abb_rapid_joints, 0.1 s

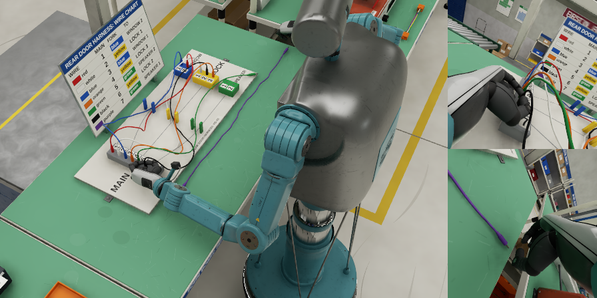R joints -20 51 17 97 34 -43 -3, 380 -582 33, 4 -36 -93, 100 1 4, 6, tips 17 32 106, 18 62 108, 7 44 74. L joints 0 22 -6 91 69 -16 27, 521 233 60, 52 -79 -34, -84 -54 -2, 0, tips 19 -37 104, 19 -55 107, 6 -44 66. Torso joints 392. Base. Camera -252 1070 1443, 32 -56 -77, -87 -49 -1
T_ROB_R: MoveAbsJ [-19.6,50.9,16.7,96.8,34.0,-43.0,-3.1], vmax, fine, tool0;
T_ROB_R: g_MoveTo 6.0;
T_ROB_R: Set_thumb [17.4,31.9,106.4];
T_ROB_R: Set_index [17.8,62.3,107.7];
T_ROB_R: Set_middle [6.6,43.6,73.9];
T_ROB_L: MoveAbsJ [0.4,22.2,-6.1,91.1,69.2,-15.9,27.2], vmax, fine, tool0;
T_ROB_L: g_MoveTo 0.0;
T_ROB_L: Set_thumb [19.4,-37.3,104.5];
T_ROB_L: Set_index [19.1,-54.9,106.9];
T_ROB_L: Set_middle [6.5,-44.2,66.2];
Set_torso [392.0];
Set_base [0.0,0.0,0.0];

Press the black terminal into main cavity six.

T_ROB_R: MoveAbsJ [-19.7,50.9,16.8,96.9,34.0,-43.0,-3.1], vmax, fine, tool0;
T_ROB_R: g_MoveTo 5.5;
T_ROB_R: Set_thumb [17.4,31.2,105.7];
T_ROB_R: Set_index [17.6,62.2,107.6];
T_ROB_R: Set_middle [6.6,43.7,74.1];
T_ROB_L: MoveAbsJ [-0.3,21.5,-4.4,92.7,65.1,-18.3,29.6], vmax, fine, tool0;
T_ROB_L: g_MoveTo 6.2;
T_ROB_L: Set_thumb [17.4,-31.2,106.5];
T_ROB_L: Set_index [18.1,-63.0,107.8];
T_ROB_L: Set_middle [6.5,-43.6,71.2];
Set_base [0.1,-0.1,0.0];
